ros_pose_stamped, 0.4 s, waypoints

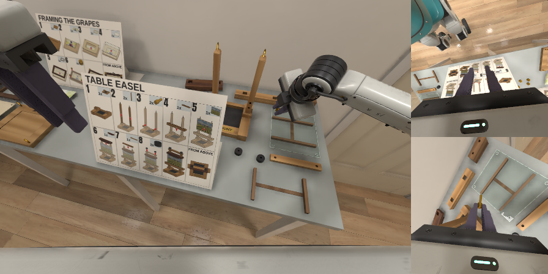R 573 -260 116, 50 -8 -86, -85 -24 -47, 13. L 339 239 323, 0 0 -100, 30 95 0, 34. Base. Head 0 54. Camera 143 0 541, 59 0 -81, 0 -100 0
right_pose: {position: {x: 0.5734, y: -0.2598, z: 0.1158}, orientation: {x: -0.755, y: 0.601, z: -0.228, w: 0.132}}
right_gripper: {position: 0.0125}
left_pose: {position: {x: 0.3388, y: 0.2390, z: 0.3225}, orientation: {x: 0.151, y: 0.989, z: -0.002, w: 0.001}}
left_gripper: {position: 0.0343}
base: {forward: 0.0000, left: 0.0000, turn_left: 0.000}
head: {pan: -0.004, tilt: 0.940}

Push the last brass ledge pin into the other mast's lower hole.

right_pose: {position: {x: 0.5596, y: -0.2217, z: 0.1058}, orientation: {x: -0.857, y: 0.434, z: -0.273, w: 0.052}}
right_gripper: {position: 0.0000}
left_pose: {position: {x: 0.3387, y: 0.2390, z: 0.3226}, orientation: {x: 0.151, y: 0.989, z: -0.002, w: 0.001}}
base: {forward: 0.0000, left: -0.0001, turn_left: 0.000}
